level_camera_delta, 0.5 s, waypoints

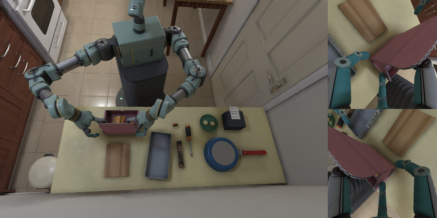R -246 903 278, 53 85 -6, -85 52 -14, 67, tips 0 -41 146, 36 21 147, -36 21 147. L -63 903 287, -51 85 -9, -86 -51 8, 68, tips 0 41 147, 36 -21 146, -37 -22 147. Base. Camera 1079, 9 91 40, 99 -10 0

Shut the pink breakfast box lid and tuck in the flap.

R461500510506524492501t500499501i500500500m498496500 L539500512506476508501t500501499i500500500m498503500 B500500500
